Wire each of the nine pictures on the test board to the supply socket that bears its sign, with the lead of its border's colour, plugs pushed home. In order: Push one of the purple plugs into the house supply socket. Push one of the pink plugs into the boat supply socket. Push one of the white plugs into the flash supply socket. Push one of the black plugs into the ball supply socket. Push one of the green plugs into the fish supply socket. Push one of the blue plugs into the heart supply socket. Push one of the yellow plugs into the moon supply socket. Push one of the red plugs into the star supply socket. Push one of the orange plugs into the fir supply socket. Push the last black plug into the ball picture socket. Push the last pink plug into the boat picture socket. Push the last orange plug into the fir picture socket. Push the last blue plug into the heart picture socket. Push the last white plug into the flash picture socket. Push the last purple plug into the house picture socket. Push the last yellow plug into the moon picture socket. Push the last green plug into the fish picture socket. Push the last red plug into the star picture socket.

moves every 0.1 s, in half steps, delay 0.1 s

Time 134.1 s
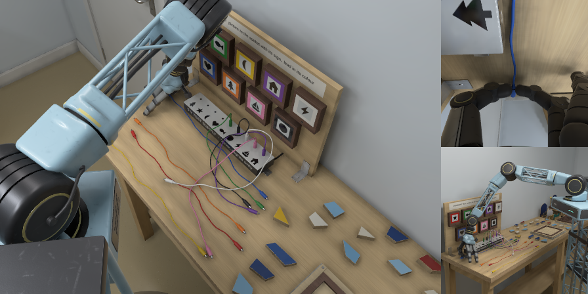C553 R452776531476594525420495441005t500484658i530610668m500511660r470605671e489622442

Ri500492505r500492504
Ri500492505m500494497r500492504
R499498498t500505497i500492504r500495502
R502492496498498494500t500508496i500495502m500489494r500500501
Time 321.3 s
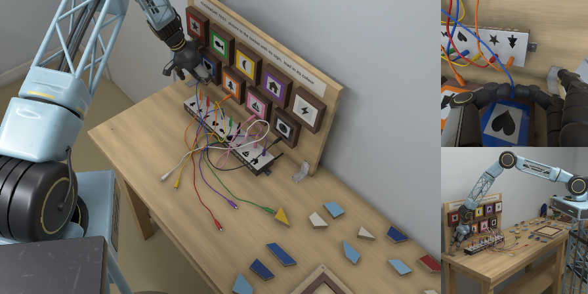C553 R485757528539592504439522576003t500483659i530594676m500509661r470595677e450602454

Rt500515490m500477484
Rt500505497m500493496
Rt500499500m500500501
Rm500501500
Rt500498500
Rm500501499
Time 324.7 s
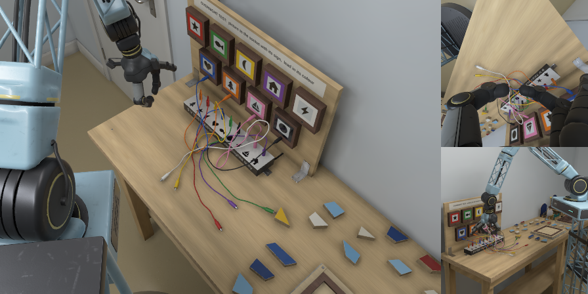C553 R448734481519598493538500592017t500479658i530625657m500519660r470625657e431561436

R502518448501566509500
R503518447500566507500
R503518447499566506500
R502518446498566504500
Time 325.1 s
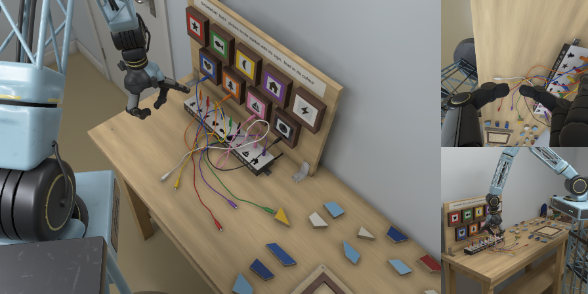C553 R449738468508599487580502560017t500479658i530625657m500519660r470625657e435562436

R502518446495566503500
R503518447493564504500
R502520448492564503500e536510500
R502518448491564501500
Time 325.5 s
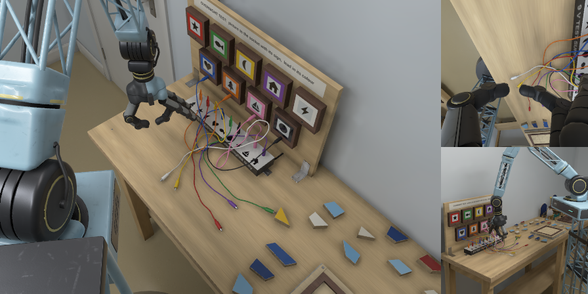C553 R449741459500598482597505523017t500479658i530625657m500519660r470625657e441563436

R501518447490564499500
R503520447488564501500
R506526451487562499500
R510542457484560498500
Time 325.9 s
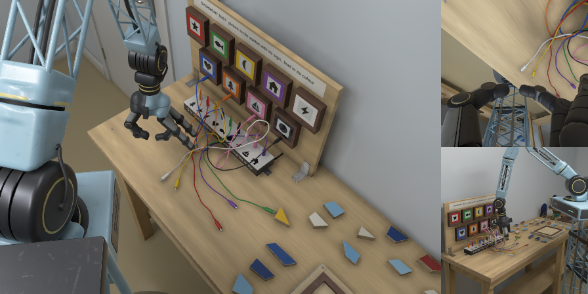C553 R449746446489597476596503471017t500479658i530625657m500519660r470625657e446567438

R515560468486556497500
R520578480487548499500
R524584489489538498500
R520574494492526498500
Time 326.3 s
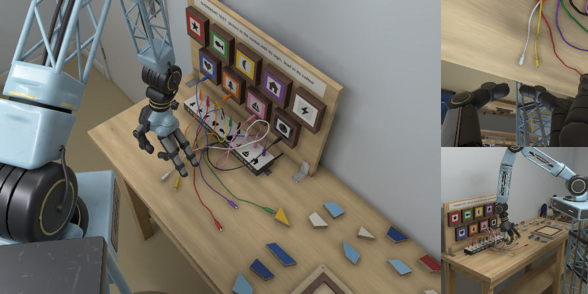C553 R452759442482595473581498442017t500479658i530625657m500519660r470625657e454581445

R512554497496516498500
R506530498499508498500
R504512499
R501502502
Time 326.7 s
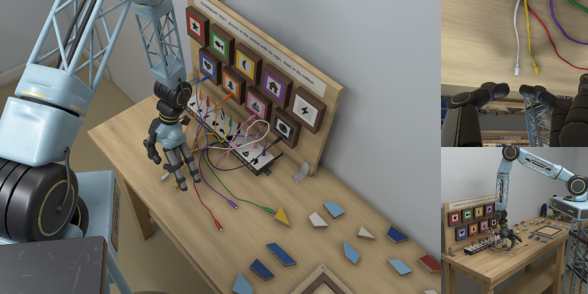C553 R455768441480594471574495433017t500479658i530625657m500519660r470625657e456589447

hold
hold
hold
R506512501499500498500
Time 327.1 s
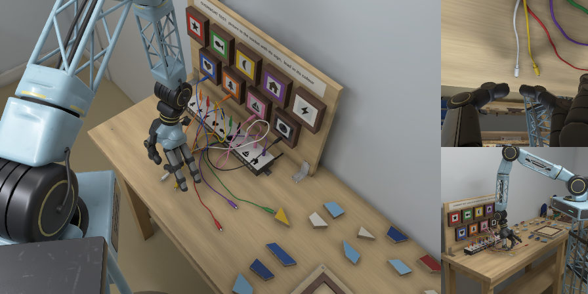C553 R455769441480594472575495434017t500479658i530625657m500519660r470625657e456589447

R509526503498500497500
R515540504497500495500e499542517
R516546506497498495500e501548519
R511546502e499546517
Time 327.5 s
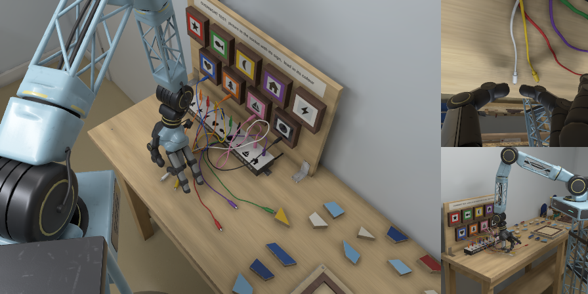C553 R458777442483594469575492434017t500479658i530625657m500519660r470625657e456596451

R506538501
R503526501
R502516499
R500508500
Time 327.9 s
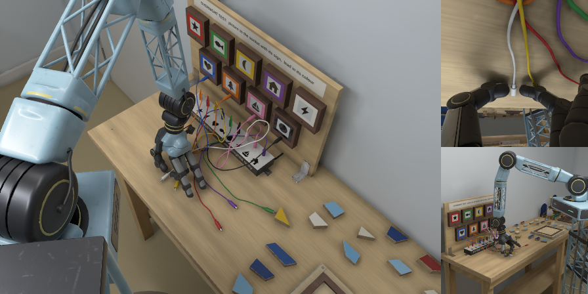C553 R458782442483594469575491434017t500479658i530625657m500519660r470625657e456602453

hold
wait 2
R500504500t500503500m500497500
Rt500504500m500495500
R500504500
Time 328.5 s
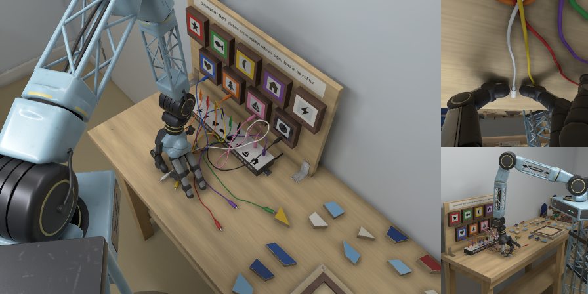C553 R458782442484594469575492434014t500480657i530625657m500518660r470625657e456603453

Rt500503501m500495500
Rt500503501m500495500
Rm500495500
R501494497t500503501m500495500
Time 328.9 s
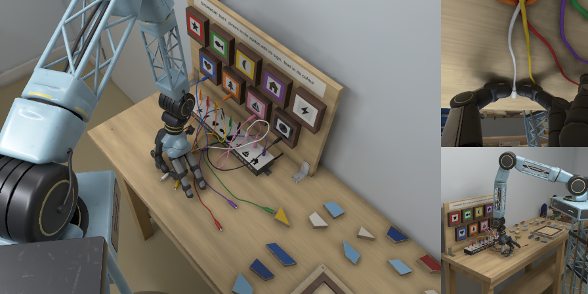C553 R458782442484594470575492434005t500484657i530625657m500512660r470625657e456603453

R501482497t500500499i500499501m500497498r500499501
R502466499t500503497i500493506m500493495r500493506
R500456500
R499468498t500503498i500492506m500495497r500492506
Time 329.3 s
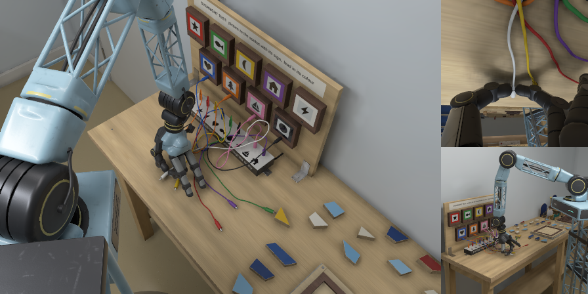C553 R458776442484594469575492434005t500483658i530620661m500511660r470620661e455597451

R500486500i500492506r500492506
Ri500492506r500492506
Ri500492505r500492505
Ri500492505r500492505
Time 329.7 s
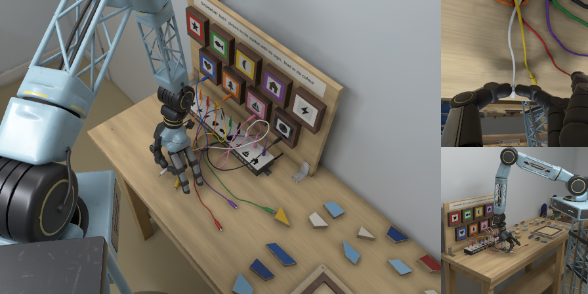C553 R458775442484594469575492434005t500483658i530610668m500511660r470610668e455595451

Ri500492505r500492505
R495498496t500506497i500492505m500492495r500492505
R489496488t500509495i500493504m500487492r500493504
R478490474r500495503
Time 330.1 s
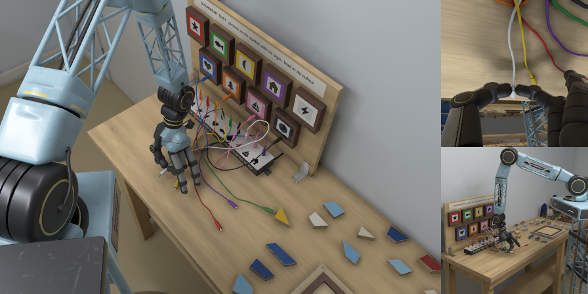C553 R457774441484594469575491434004t500483658i530601674m500511660r470601674e454595451

R465484458t500510494i500497501m500485491r500496502
R454476442497496502500i500497501r500497501
R448472429493492504500i500497501
R451466422491484508500i500497501m500485492r500498501
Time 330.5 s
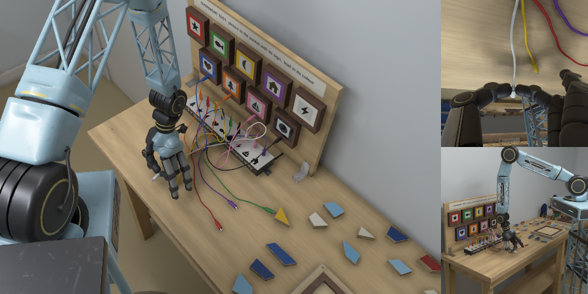C553 R450771432483593468576491436004t500483658i530597675m500511660r470597676e452590449

R456462419487476513500
R465460418483468518500t500511493m500484490e489484495
R477458422481462522500t500513492m500481487r500499500e495486496
R496454428484458523500t500515491m500478485e502482492
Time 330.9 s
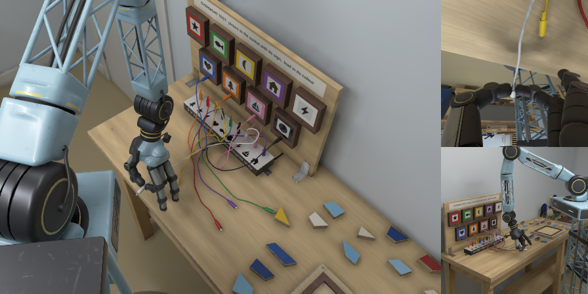C553 R442763415482588457587494451004t500483658i530595676m500511661r470595676e450586448

R520450439488456522500t500517489m500475482
R542446451493454519500t500519488m500472480
R561444462498454518500t500520486m500470477
R573444466499452517500
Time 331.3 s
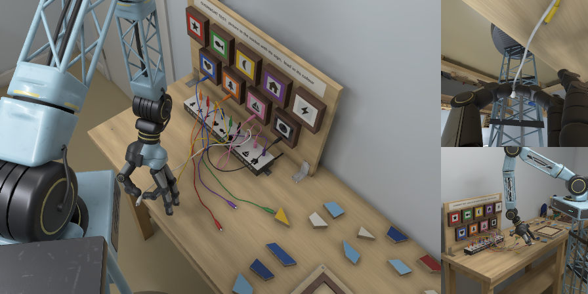C553 R447752403485583446598506481004t500484658i530594676m500511661r470595676e452578443

R580442469499450517500
R579444474498448516500
R579448481500446514500
R579454493500444514500
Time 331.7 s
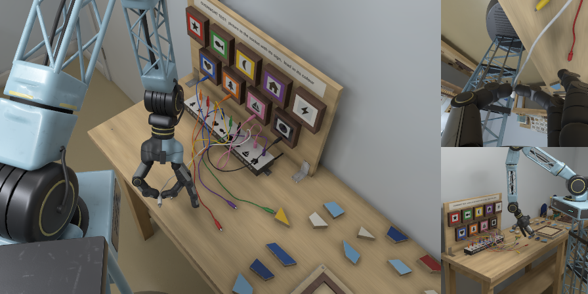C553 R463741397494582442597518517004t500484658i530594676m500511661r470595676e454568436

R582460504498440516500e498468475
R582466515497438514500e495474482
R583468520494436513500e491480487
R582468522493434512500e488482489
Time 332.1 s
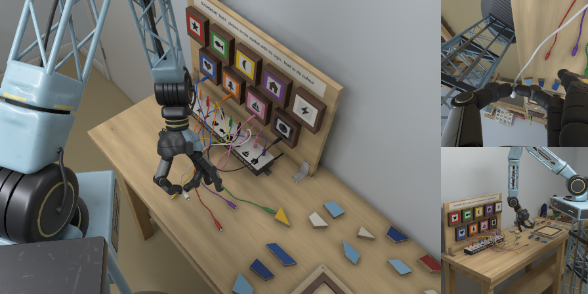C553 R480733398509582443579529554004t500484658i530594676m500511661r470595676e454561431

R583470524491434511500
R581470525491434511500
R581472528489434509500
R575476530489434509500
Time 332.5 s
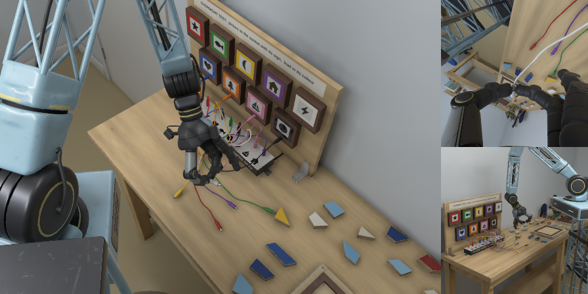C553 R497726403527580447543539581004t500484658i530594676m500511661r470595676e453558428

R569482536488434511500
R565486541488434511500
R566490545489434509500e493498500
R567490547492434510500
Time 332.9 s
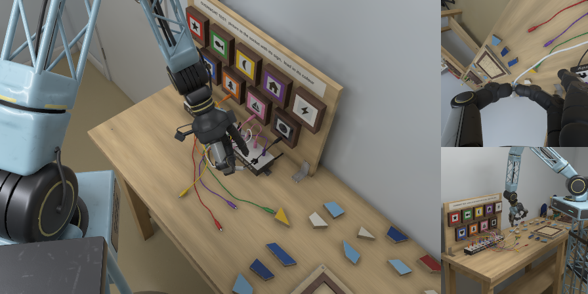C553 R514722411545579458494549587004t500484658i530594676m500511661r470595676e452557428

R570490547496436512500
R573492552499438513500
R579494553506444513500
R578500556513454513500
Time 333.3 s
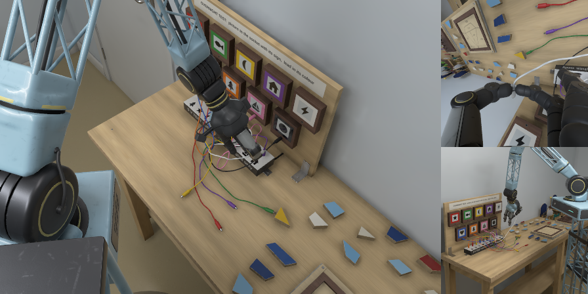C553 R529721422551583478454548575004t500484658i530594676m500511661r470595676e454555425

R578504556519466514500e542502487
R575506556519476514500
R570506552517486511500
R555506543514490507500e553508479
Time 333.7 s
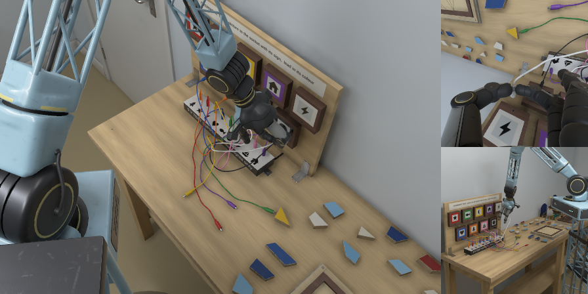C553 R542722431546589495438536569004t500484658i530594676m500511661r470595676e463557423

R537502533511494505500e538506485
R523500521e517504493
R512498514m500471478r500499500e504504499
Rt500516489i500497502m500475483r500496502e501502502
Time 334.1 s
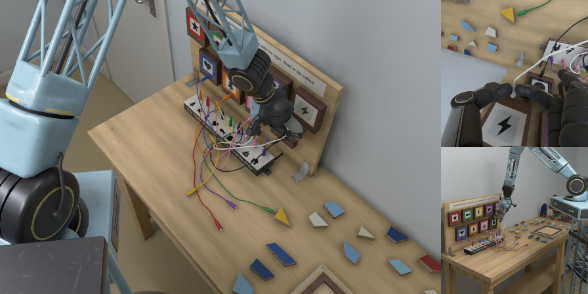C553 R549723437543590502434530569004t500484658i530594676m500511661r470595676e467558423

Rt500513491i500493503m500480487r500493503e498500501
Rt500510494i500495502m500485491r500496502
R501500502i500499500r500500499
Ri500503499r500503499
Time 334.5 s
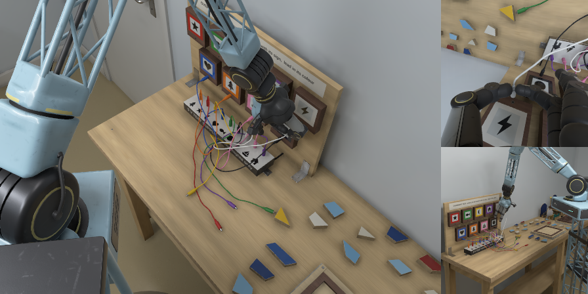C553 R549723437543590502435530569004t500484658i530589678m500511661r470589678e467558423

R502502503502500499500
R508500509503498498500i500503499r500503499
R516498513
R520498513
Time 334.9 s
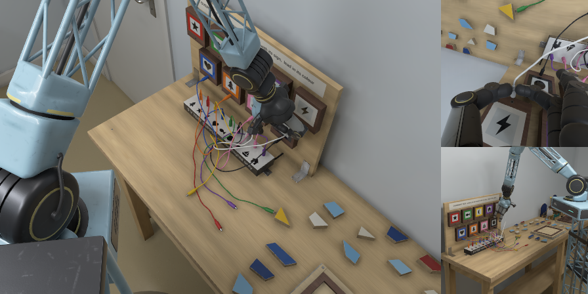C553 R550723439544590503434530569004t500484658i530593677m500511661r470593677e472557419

R511500517i500501499
R505500511r500501500
R509498503i500501499e478514524
R512500504e462522540
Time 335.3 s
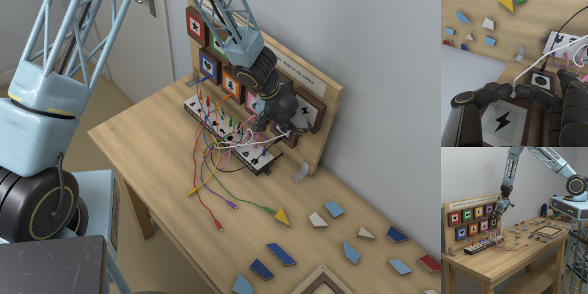C553 R553723441544590504434530569004t500484658i530594676m500511661r470594677e467560424

R508498509e455526544
R503498508499498498500e464520533
Re484508513
hold
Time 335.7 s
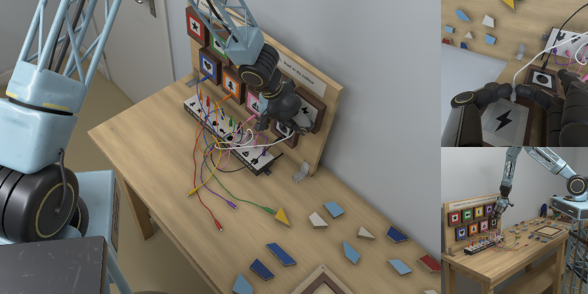C553 R554723442545589504434530569004t500484658i530594676m500511661r470594677e461564430

hold
hold
hold
hold
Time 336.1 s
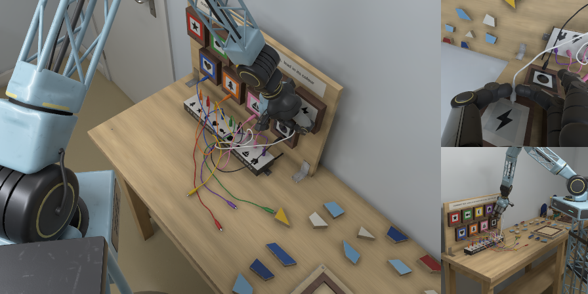C553 R555723442545589504434530569004t500484658i530594676m500511661r470594677e461564430

R498500501
R495500503t500508495m500488493
R495500503498498501500t500506495m500490494
R497500502t500505496m500492495e498500501
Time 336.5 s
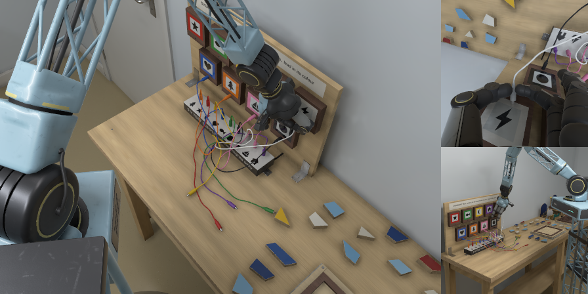C553 R554723442545589504434530568004t500484658i530594676m500511661r470594677e460564431

Rt500505497m500493496e507496496
Rt500504497m500494496e507496493
Rt500504498i500501500m500494497r500501499e500500500
Rt500503498i500503499m500495497r500503498e500500500
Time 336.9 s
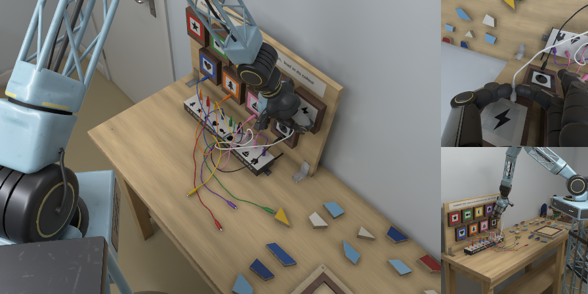C553 R554723443544590504433530568004t500484658i530594676m500511661r470594677e461564430

Ri500505498r500505498e500500500
Ri500505498r500506497e500500500
Ri500506497r500505497e500500500
Rr500504498e500500500
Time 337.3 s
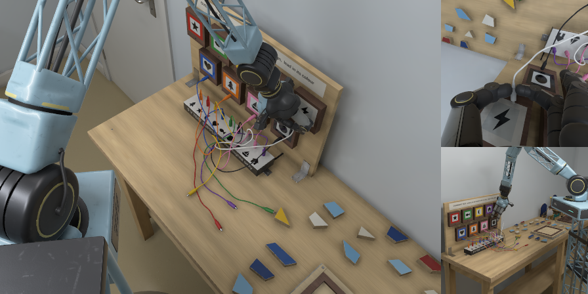C553 R554723443544590504433530568004t500484658i530600674m500511661r470600673e461564430

Rt500504498i500505497m500494496r500505498
Rt500506496m500489493
R500498500t500509494i500499501m500485490r500498501
Rt500510494i500495503m500484490
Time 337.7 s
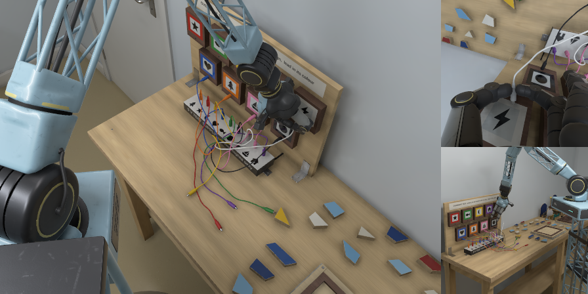C553 R554723443544590504433530568004t500484658i530604671m500511661r470605671e461564431

Ri500493504r500496502
R504500502r500495502
R508502504i500496502r500495502
R511502509i500497501r500495502
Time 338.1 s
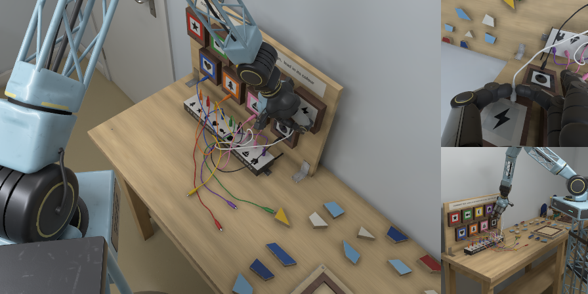C553 R554723443544590504433530568004t500484658i530598675m500511661r470599674e459565432

R511502509
R509500506t500511494i500498500m500482489
R507502503t500513492i500499500m500479486r500498501
R502502499t500515491m500476484
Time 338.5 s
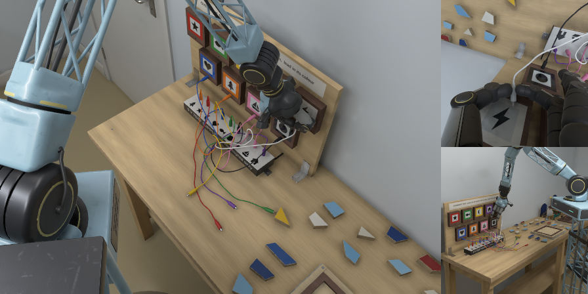C553 R555723444544590504432530567004t500484658i530595676m500511661r470597675e459566433

R497500495502504499500t500516489m500474481
R497500495t500518488m500471479
Rt500520486m500469476
hold
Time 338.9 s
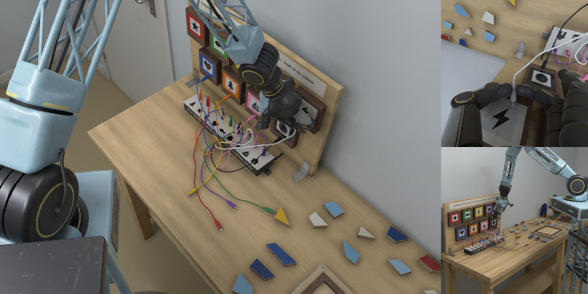C553 R555723443544589504432530567004t500484658i530594676m500511661r470596675e462564430

hold
hold
R489500491501504502500
R475500481501506504500t500518488m500471479
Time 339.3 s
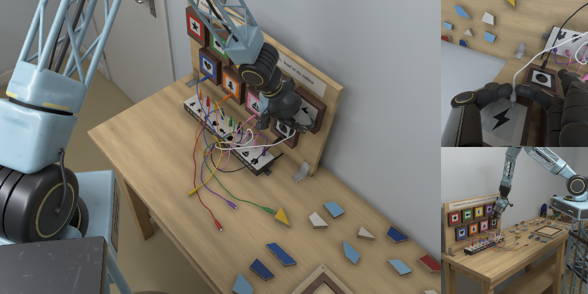C553 R555723443544590504433530568004t500484658i530594676m500511661r470596676e461564430

R457502464502516506500t500516489i500499501m500474481r500498501
R441504450503526505500t500513492i500496502m500478486r500495502
R428506442508540504500t500510494i500493503m500484490r500493503
R425506434512550507500i500497501r500497501e462486504
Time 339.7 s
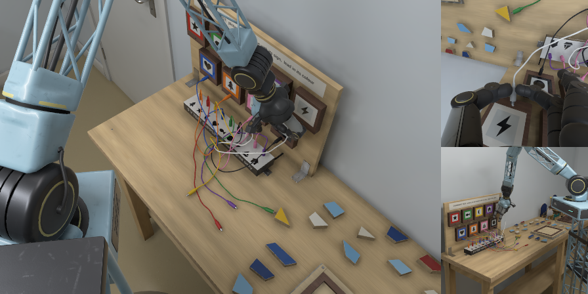C553 R543724434541591499445526580004t500484658i530591678m500511661r470591678e456561430

R428508430514558507500t500511492i500501500m500482488r500501500e456496513
R427510433514562507500t500513492i500504499m500480487r500503499e457500514
R432514437515562504500t500514491m500478485r500503499e450512526
R437516438515562504500t500515490i500502499m500476483r500502499e461512521
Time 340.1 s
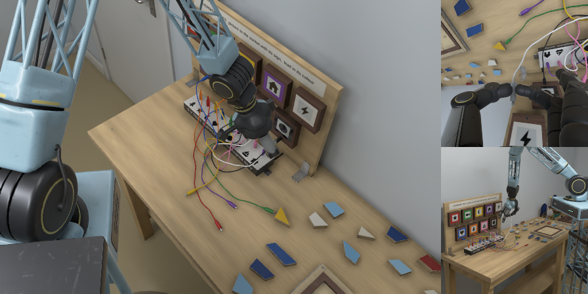C553 R530725422536593494477515596004t500484658i530593677m500511661r470592677e448560432

R445522445515564504500e488510511
R450528449516564506500
R457534454516564506500
R458538458513564506500e538510496
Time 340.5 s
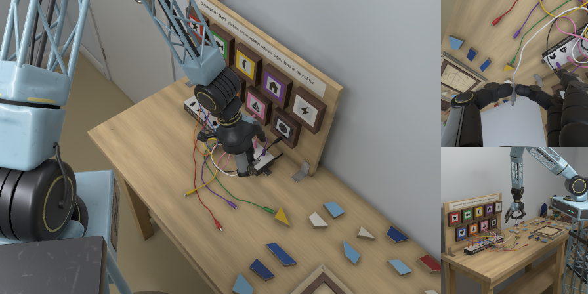C553 R519729412530595490522504597004t500484658i530594677m500511661r470594677e447561433

R457540461511564505500
R459540460511564505500
R461538459509564503500e556510487
R458540458507564500500e550518493
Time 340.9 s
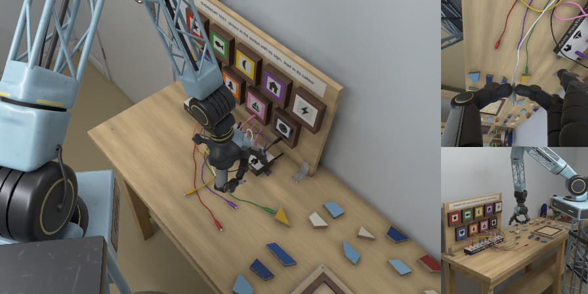C553 R511737404521597486563498577004t500484658i530594677m500511661r470594677e456564432

R455544458504564499500e540530507
R454552459502562499500
R455564460496556498500
R455578458493550497500
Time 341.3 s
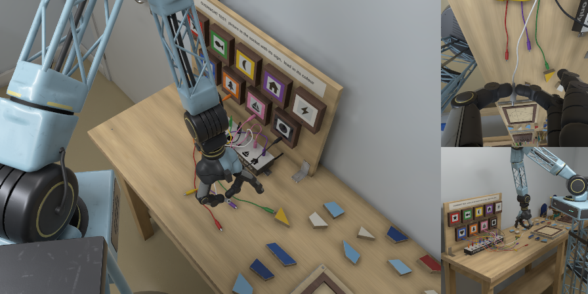C553 R500749394514597478592495538004t500484658i530594677m500511661r470594677e462573437

R456590459492542498500
R460596464489534498500
R467592472490526499500
R476582478493518497500
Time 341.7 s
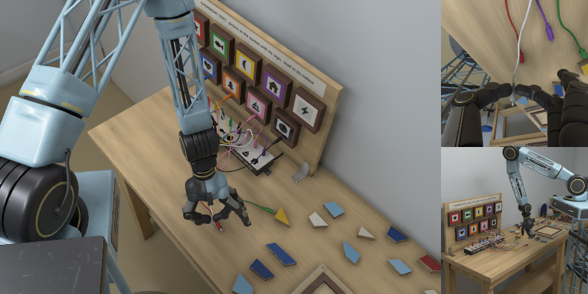C553 R493766387509595469599495515004t500484658i530594677m500511661r470594677e466595446

R486564486496510498500e491582530
R494548494e491558523
R499532498e496540512
R502524499t500513492i500499500m500480487e495528511
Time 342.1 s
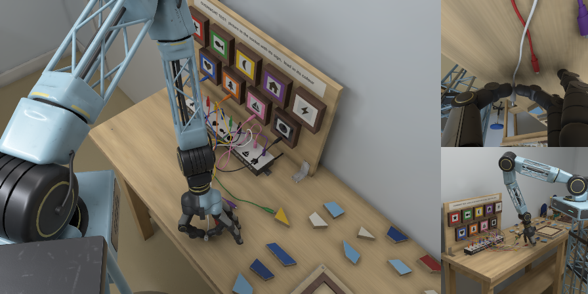C553 R490778384509594466599494508004t500484658i530596676m500511661r470594677e465608451

R498520501i500498501e501522504
R498518501t500514491m500478486e520514494
R503516501t500515490m500476483e539502486
Re552496480
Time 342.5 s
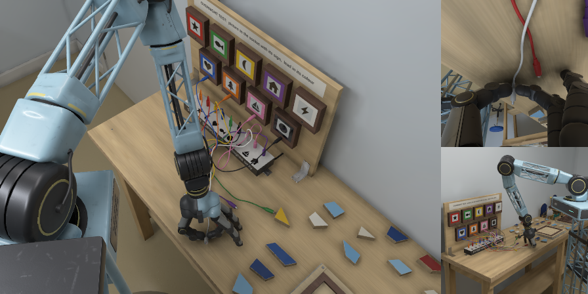C553 R490780384512594467599490508004t500484658i530599674m500511661r470594677e457613455

R500514500i500496502e561492476
Re563490475
R498512501496500512500
hold
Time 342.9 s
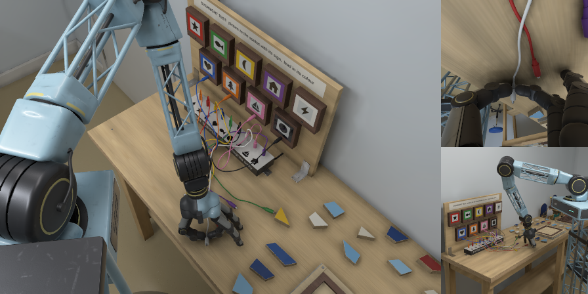C553 R491780384513594468599489508004t500484658i530599674m500511661r470594677e456613455

R499512498
Re563490475
R498510497t500508496i500498501m500487493
R499508498t500499500i500499500m500499500
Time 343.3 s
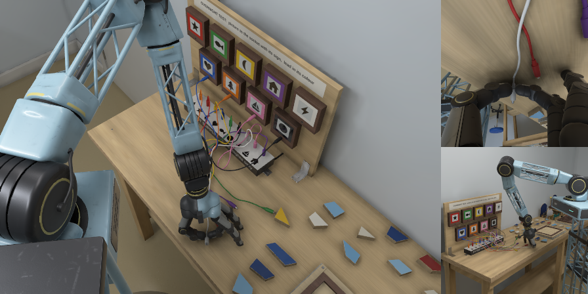C553 R491780385512594468599490507004t500484659i530600673m500511661r470594677e455614456

R499506498i500499500m500501500
Ri500499501
Rt500499500m500502500
Rt500498500m500502500
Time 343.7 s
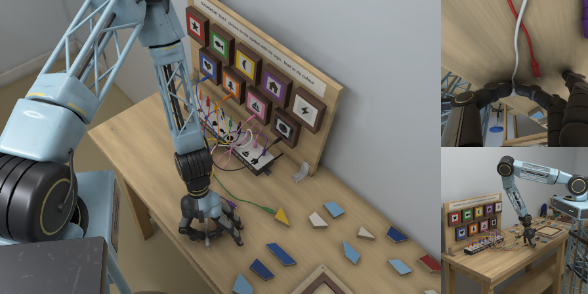C553 R491780385511594467599491508005t500483658i530602672m500512661r470594677e458613455

R499500498t500495500i500499501m500505500r500502499
R499490498t500494499i500510495m500507499r500515492
R499472496t500497499i500513492r500517491
R502452492t500499500i500518487r500517490
